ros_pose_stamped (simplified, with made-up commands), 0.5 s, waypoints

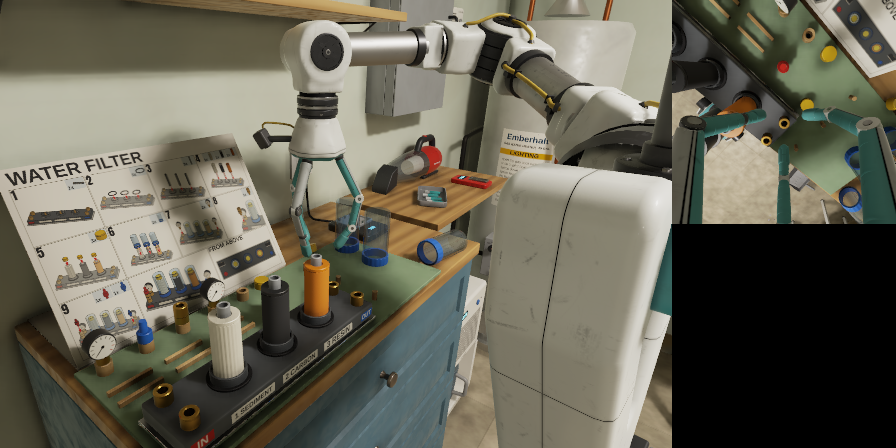R 437 -67 139, 0 0 -100, 36 -93 0, 53, tips 0 -33 199, 29 17 199, -29 17 199. Base. Camera -37 363 433, 66 -65 -38, -70 -71 2
pose: {position: {x: 0.4372, y: -0.0673, z: 0.1394}, orientation: {x: 0.983, y: 0.184, z: 0.000, w: 0.001}}
gripper: {position: 0.0535}
thumb: {thumb_x: 0.0000, thumb_y: -0.0330, thumb_z: 0.1990}
index: {index_x: 0.0286, index_y: 0.0168, index_z: 0.1994}
middle: {middle_x: -0.0289, middle_y: 0.0165, middle_z: 0.1995}
base: {forward: 0.0000, left: 0.0000, turn_left: 0.000}

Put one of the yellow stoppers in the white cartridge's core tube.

pose: {position: {x: 0.4727, y: -0.0987, z: 0.0493}, orientation: {x: 0.972, y: 0.234, z: 0.000, w: 0.001}}
gripper: {position: 0.0536}
thumb: {thumb_x: 0.0000, thumb_y: -0.0326, thumb_z: 0.1989}
index: {index_x: 0.0286, index_y: 0.0169, index_z: 0.1994}
middle: {middle_x: -0.0286, middle_y: 0.0162, middle_z: 0.1994}
base: {forward: 0.0001, left: -0.0001, turn_left: 0.000}
